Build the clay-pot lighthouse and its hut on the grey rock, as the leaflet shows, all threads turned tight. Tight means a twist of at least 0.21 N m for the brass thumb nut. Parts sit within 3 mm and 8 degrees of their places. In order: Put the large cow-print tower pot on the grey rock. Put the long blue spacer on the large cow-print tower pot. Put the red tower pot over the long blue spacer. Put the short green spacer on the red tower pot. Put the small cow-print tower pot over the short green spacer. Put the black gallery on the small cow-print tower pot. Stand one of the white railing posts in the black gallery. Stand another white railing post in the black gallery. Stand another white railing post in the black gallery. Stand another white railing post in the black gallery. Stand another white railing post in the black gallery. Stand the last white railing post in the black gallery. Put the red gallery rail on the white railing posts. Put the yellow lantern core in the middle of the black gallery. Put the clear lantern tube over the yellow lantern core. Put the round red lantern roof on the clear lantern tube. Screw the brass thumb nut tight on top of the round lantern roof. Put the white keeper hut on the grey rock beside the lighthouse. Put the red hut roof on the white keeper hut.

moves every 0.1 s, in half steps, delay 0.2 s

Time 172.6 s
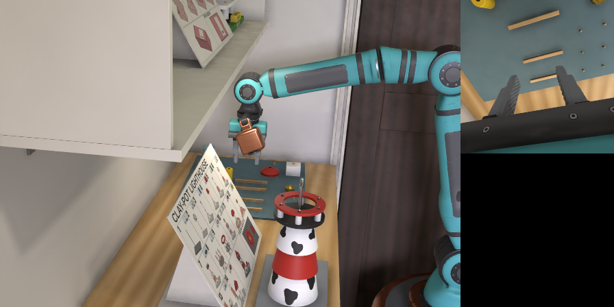C522 R516670651500600499599500484054

R456544620
R464546599
R477546570
R488536539
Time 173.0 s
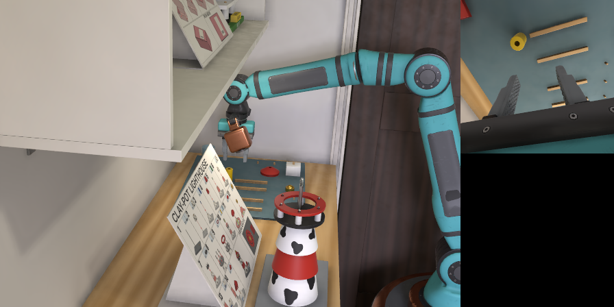C522 R508677672500600500599500484054

hold
R499506506500500500500
hold
hold
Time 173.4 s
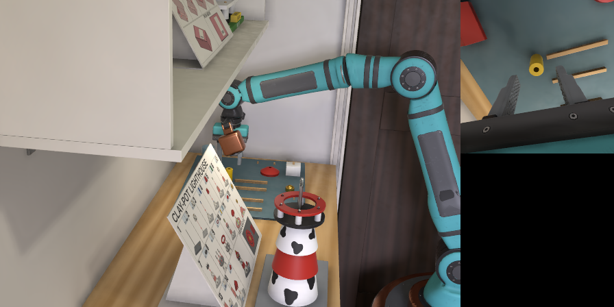C522 R504683680500600500599500484054

hold
hold
R502512501500500500486
R502526501
R502538501
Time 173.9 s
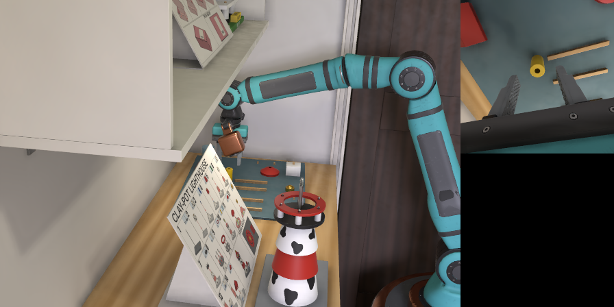C522 R504684681500600500599500484054

R502542501
R503538499
R503530499
R503518499
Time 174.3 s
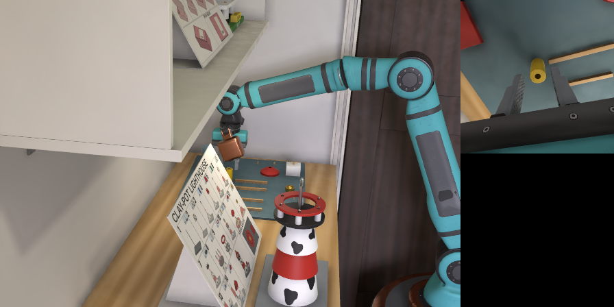C522 R504689681500600500599500484040

hold
hold
hold
R502496501500500500460
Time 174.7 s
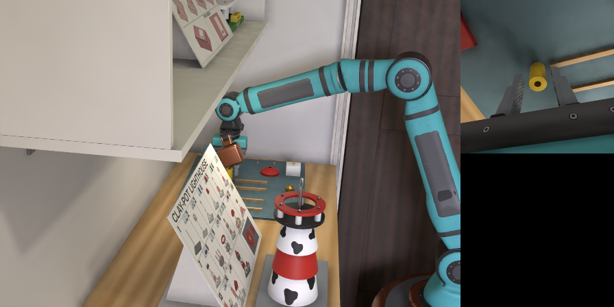C522 R504693681500600500599500484040

hold
hold
R503498499
R503488499
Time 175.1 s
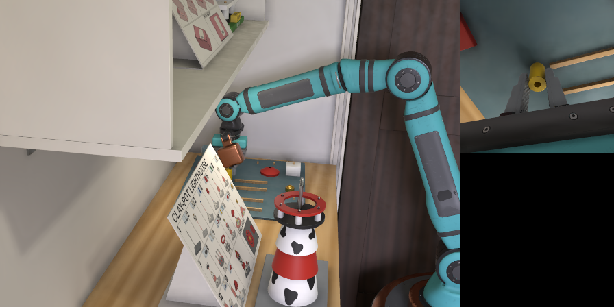C522 R504693681500600500599500484022

R503470499
R506456490
R513452475
R524450449
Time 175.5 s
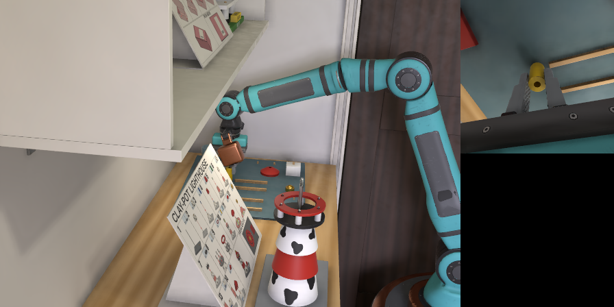C522 R504691681500600500599500484021

R536446421
R545440398
R551438384
R553440378
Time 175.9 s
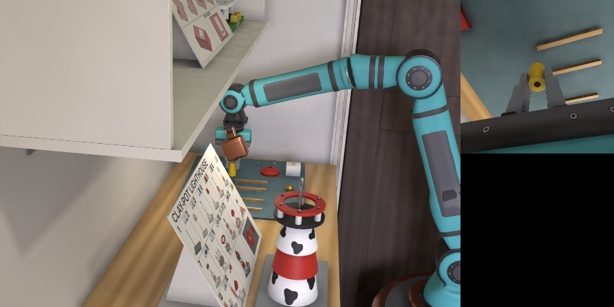C522 R508683672500600500599500483021

R554440376
R554440376
R554440376
R555440374
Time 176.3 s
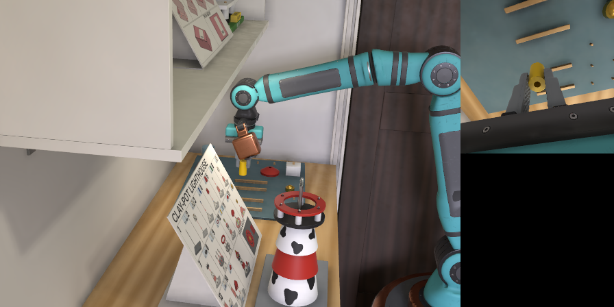C522 R516674653500600500599500483021

R552440375
R552438375
R550438374
R550436374
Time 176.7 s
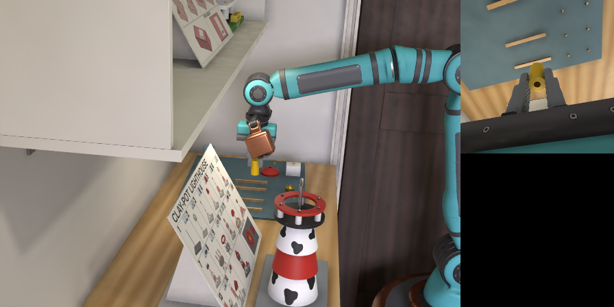C522 R524665633500600500599500484021

R547434374
R546430376
R544428377
R539428377
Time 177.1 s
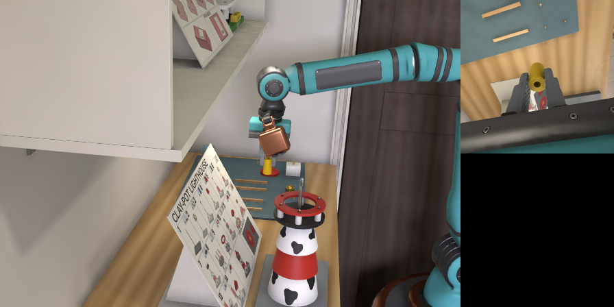C522 R531655613500600500599500484021

R536424374
R531424374
R528424375
R524424374
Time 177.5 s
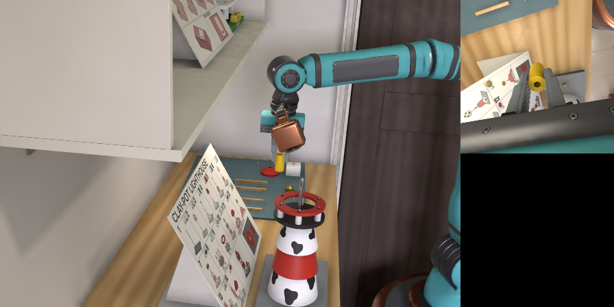C522 R537644593500600500599500483021

R518426373
R513428370
R509432368
R508434367
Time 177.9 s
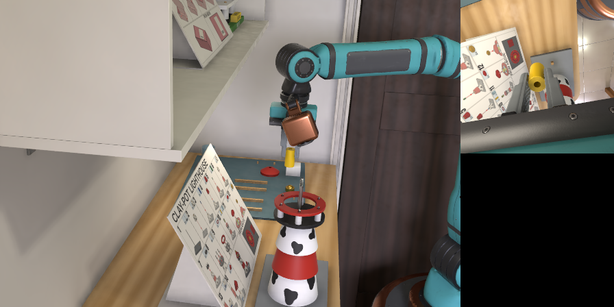C522 R541632573500600500599500484021

R506438366
R503444362
R503448362
R501458366
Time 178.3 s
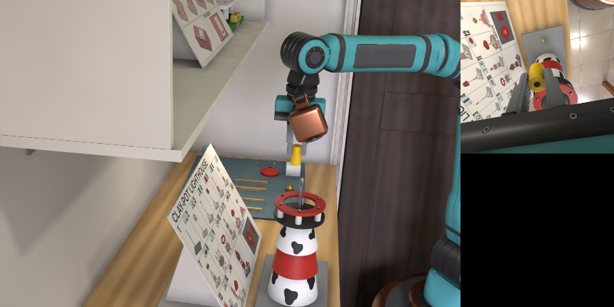C522 R541622551500600500599500484021

R501468377
R501484401
R502502434
R503508464
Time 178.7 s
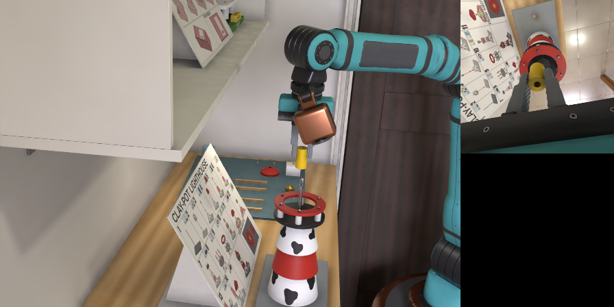C522 R541616530500600500599500484021

R502508485
hold
R503500499
hold
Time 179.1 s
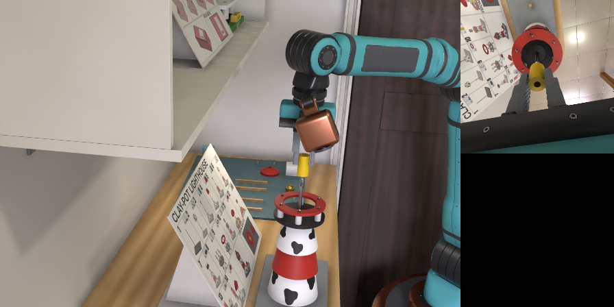C522 R541617524500600500599500484021

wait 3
R503498502
R503502502
R503506502
R503510502
R503510502
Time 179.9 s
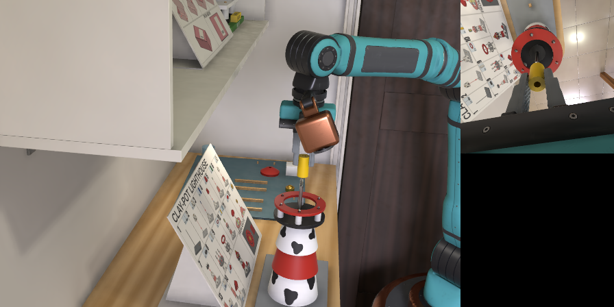C522 R541617524500600500599500484021

R504510500
R503510499499500502500
R503512499
R502512501
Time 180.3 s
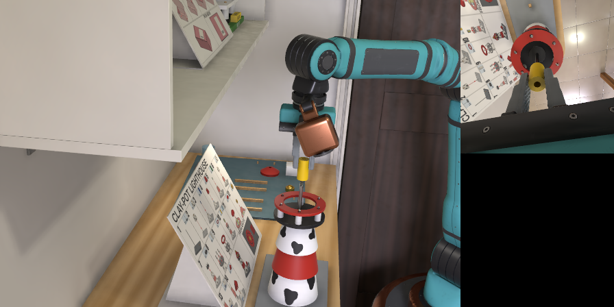C522 R541619524500600500599500484021

R503512502
R503512502
R503512499
R503512499
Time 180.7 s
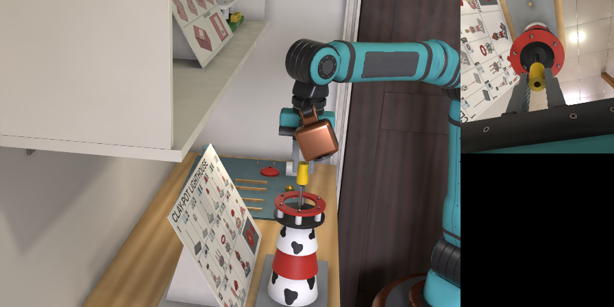C522 R541622524500600499599500484021

R503510499
hold
hold
hold
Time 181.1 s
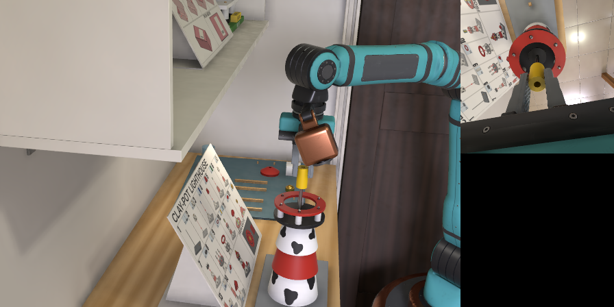C522 R541624524500600499599500484021

hold
R503514502
R502530501
R502548501
R503554499
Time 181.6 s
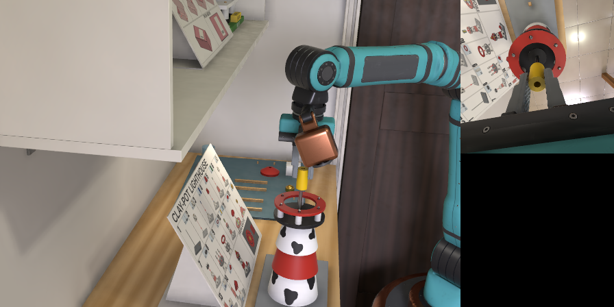C522 R541625524499600499599500484021

R504554500
R504548500
R504536500
R502526501
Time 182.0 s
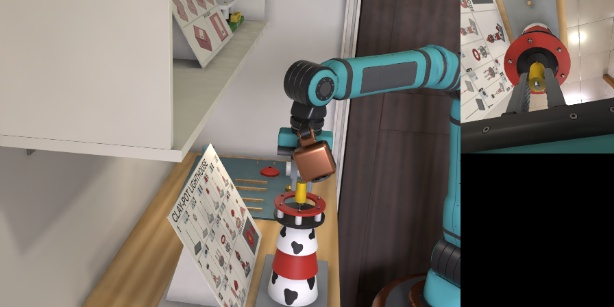C522 R541633524500600500599500484021

R502514501
R502506501500500500512
hold
hold
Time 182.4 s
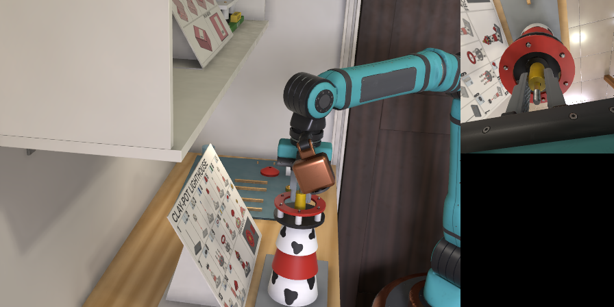C522 R541639524500600499599500484021

hold
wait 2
R504474500
R503454502
R504448512
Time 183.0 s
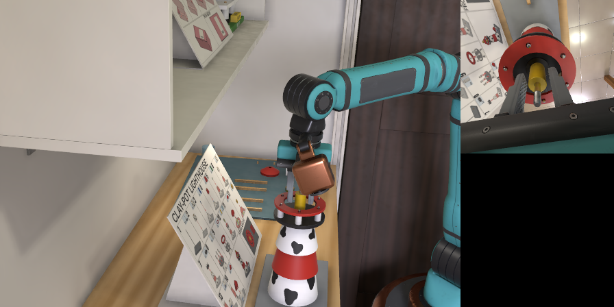C522 R541639524500600499599500484033

R502458527
R502478559
R501494592
R500506621
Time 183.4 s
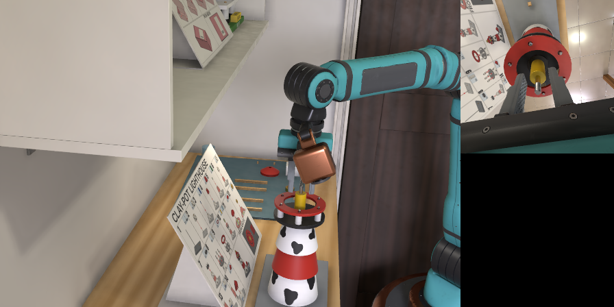C522 R541633525500600499599500484033

R497516638
R494520646504496500500
R493526647510492499500
R491528646515486498500
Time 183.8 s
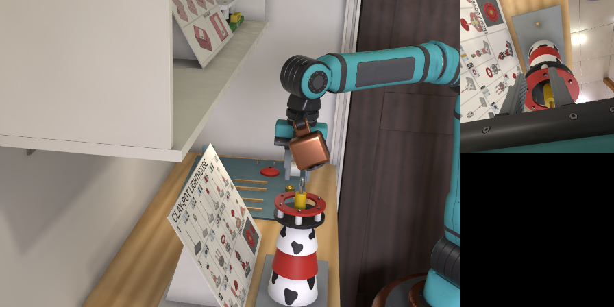C522 R540633542500600499599500484033

R490530645520482498540
R485532645523478500500
R484532644525476501500
R479536644526476499500
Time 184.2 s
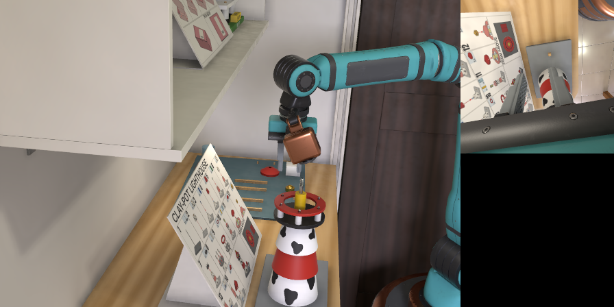C522 R539638565501600505599500490033

R476538642526476499500
R471540641525478501500
R468540639525478501500
R465540640524478503500
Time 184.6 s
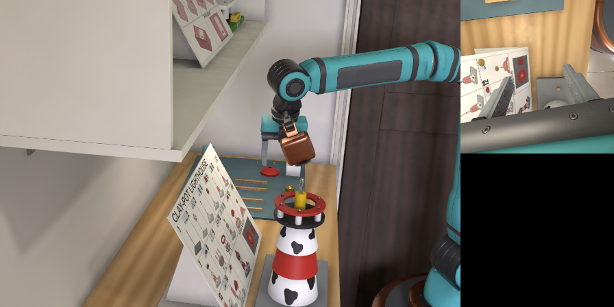C522 R535644588499598518600500503073

R462540638522480502500
R459540639517486503500
R456538639
R452538642506496501500
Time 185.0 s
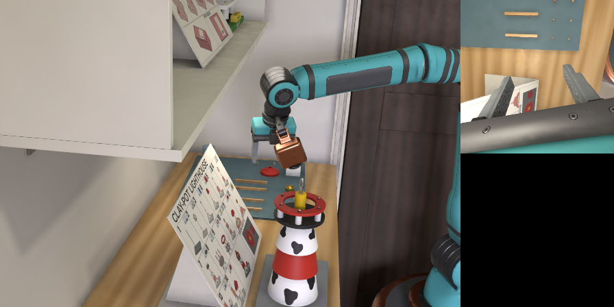C522 R530651610496595529599500514073

R451536641
R451536641
R449534640
R448532641
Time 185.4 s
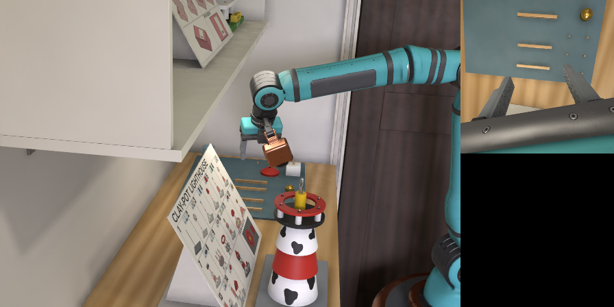C522 R522657632494594533598500518073

R448530641
R448530641
R448530641
R448530641
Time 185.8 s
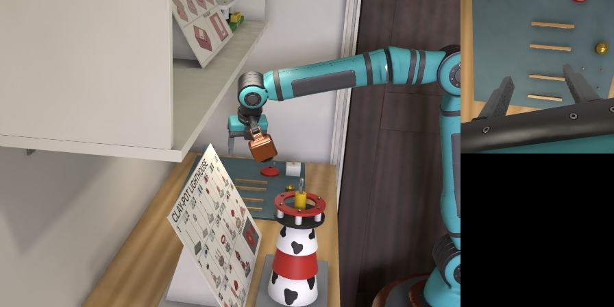C522 R514663654494594533598500518073

R447530643
R447528643
R447528643
R450528642
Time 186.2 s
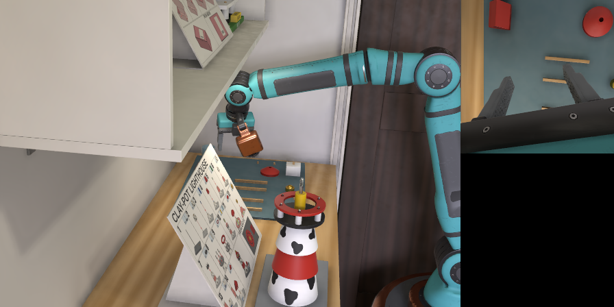C522 R505668677494594533598500518073

R450530642
R450530642
R449532640
R453532633
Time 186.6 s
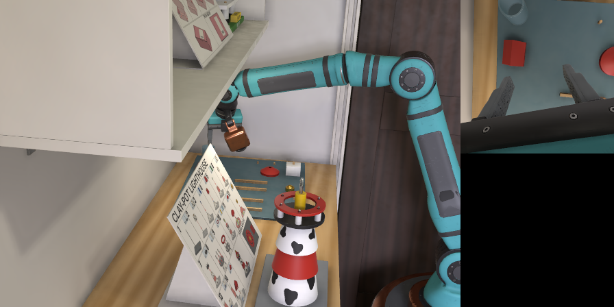C522 R497673699494594533598500518073

R457532619
R469532591
R480530560
R490520532
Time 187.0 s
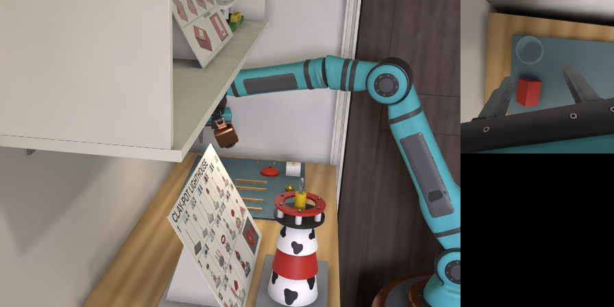C522 R489679721494594533598500518073

hold
hold
R502498501
hold
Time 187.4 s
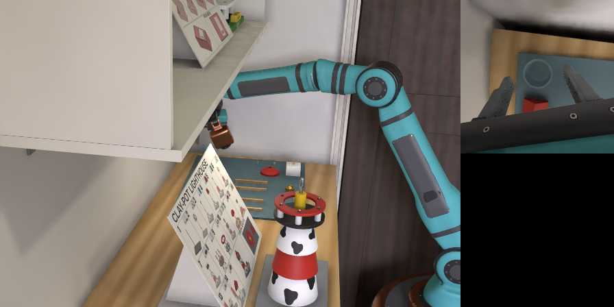C522 R486683728494594534598500518073

hold
R503508499500500500497
R503520499
R501532498500500500497
R501536498
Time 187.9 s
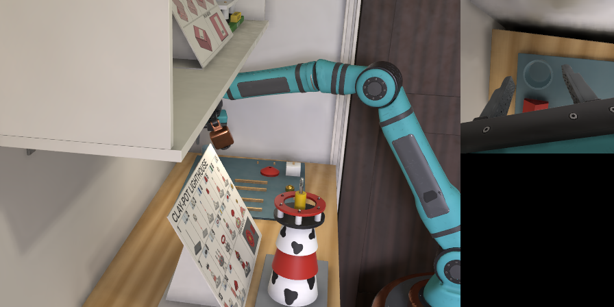C522 R486684728494594534598500518070

R500530500
R502522501
R503512499
R503506499
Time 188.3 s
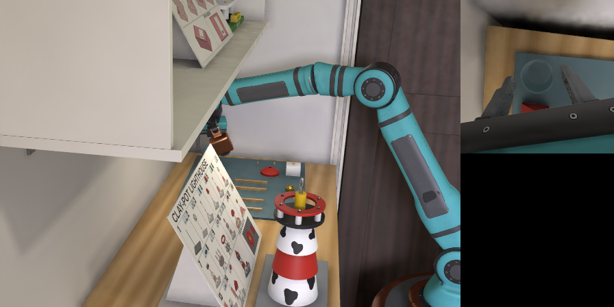C522 R486689728494594534598500518067

R503500499499500502497
hold
hold
R502496501500500500497
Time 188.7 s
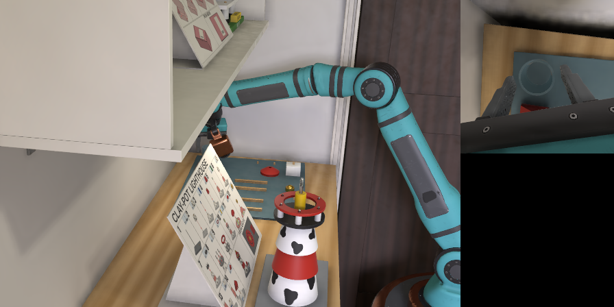C522 R486691728494594534598500518064

hold
R502498501500500500497
R503498499
R503498499500500500497
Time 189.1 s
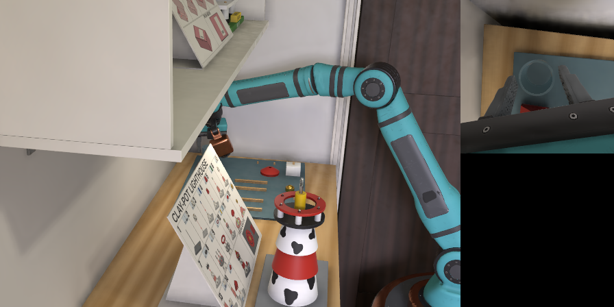C522 R486691728494594534598500518058

hold
R501496498500500500497
hold
R501496498500500500497
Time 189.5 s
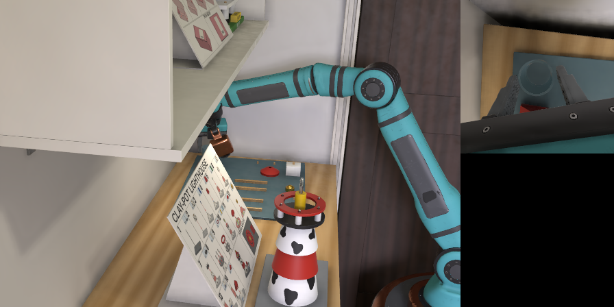C522 R486691728494594533598500518052

R502498501
R502498501500500500497
hold
hold
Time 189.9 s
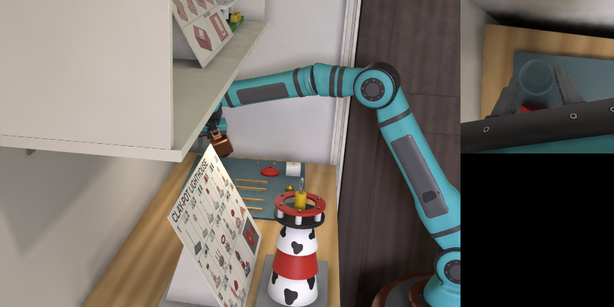C522 R486691728494594533598500518048

R503486499
R503468499
R509450485
R521440461
R537440431
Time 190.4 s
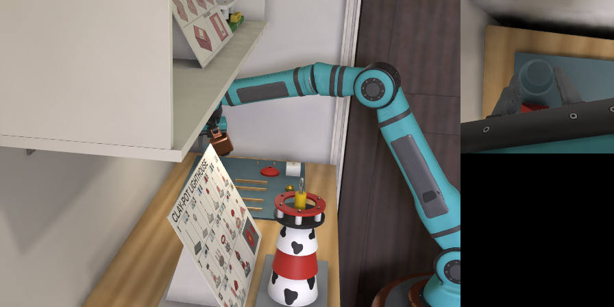C522 R486689728494594533598500518048

R550442404
R560446384
R566450374
R568454368
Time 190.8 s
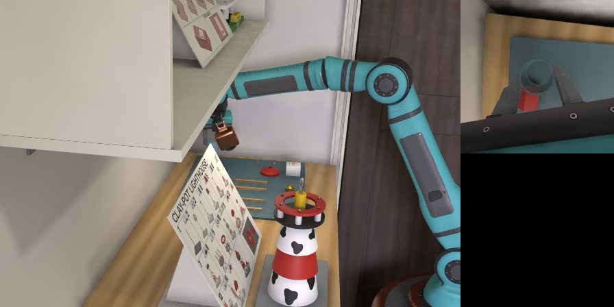C522 R491680717494594534598500518048

R568456368
R566458367
R564458366
R564458366
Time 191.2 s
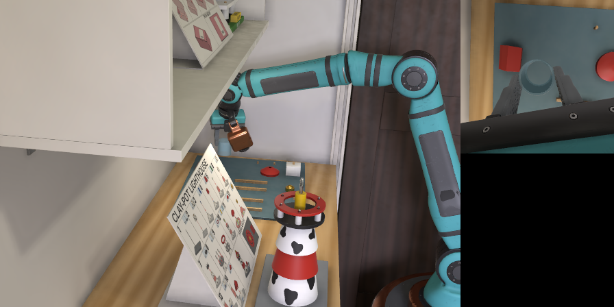C522 R501672697494594534598500518048

R565458364
R562456365
R562456365
R561454364
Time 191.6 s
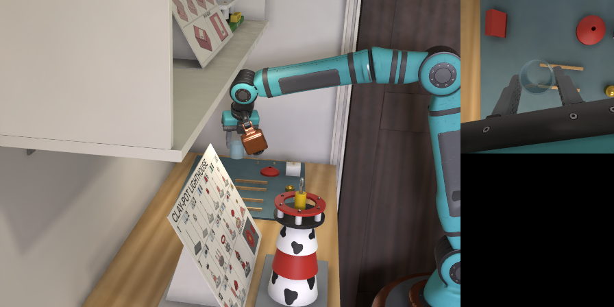C522 R511666675494594534598500518048

R556452363
R555450362
R549446364
R545444363
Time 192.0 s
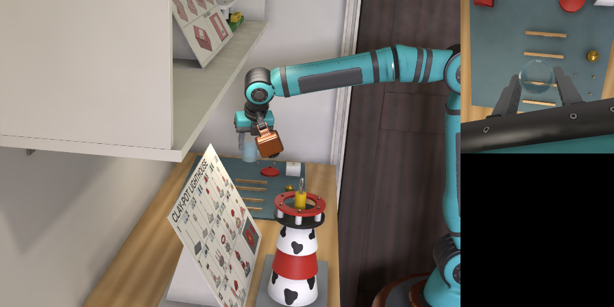C522 R520659653494594534598500518048

R540440363
R534436362
R528434363
R524432363
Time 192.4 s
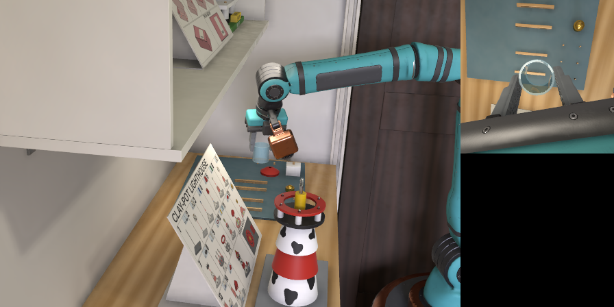C522 R527651631494594534598500518048

R520430362
R518430361
R516432360
R516434360
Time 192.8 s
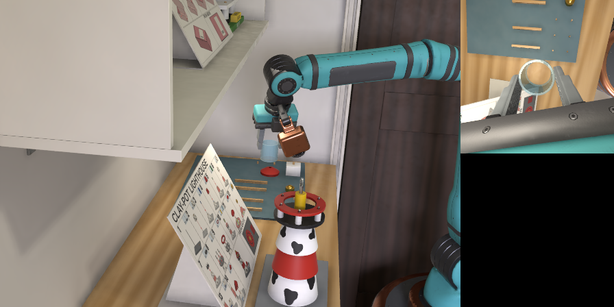C522 R531640610494594534598500518048

R517434359
R517436359
R516438356
R516440356
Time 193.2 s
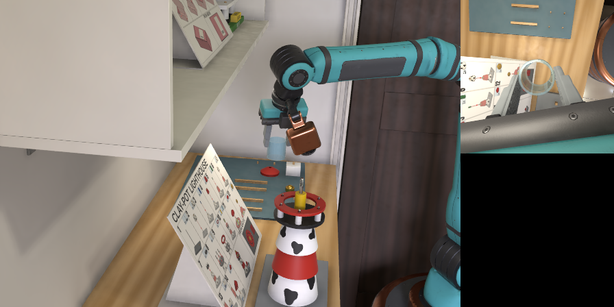C522 R533630587494594534598500518048

R518442354
R518444354
R519446355
R520450354
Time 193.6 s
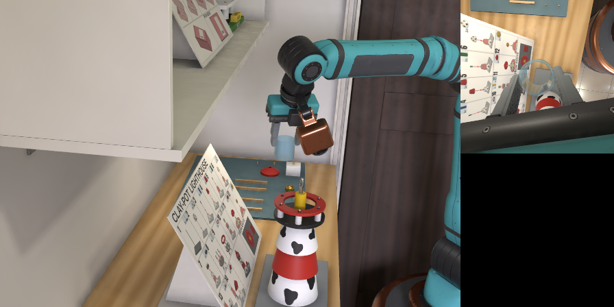C522 R536621565494594534598500518048

R520454354
R520464358
R518476369
R516498395
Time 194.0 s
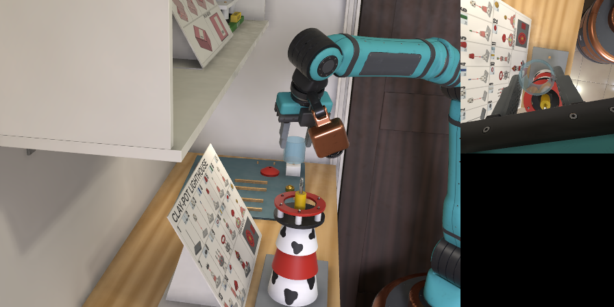C522 R539613541494594534598500518048

R512522430
R509542461
R505552484
R504548493
